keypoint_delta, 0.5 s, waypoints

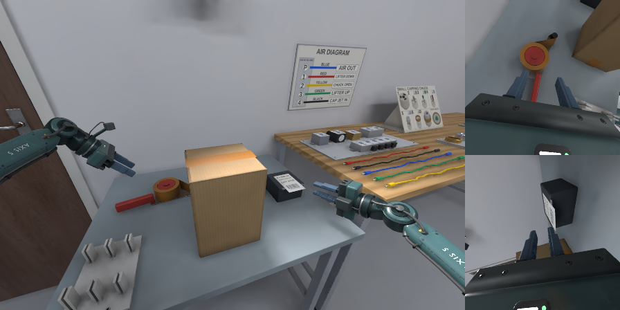R 300 365 475, -60 18 78, 11 98 -14, 22. L -363 306 512, 55 77 32, 50 1 -87, 55. Base. Head 11 26. Camera 486, 0 44 90, 100 0 0

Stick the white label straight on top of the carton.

R482542520498499498498499498 L500500500 B500500500
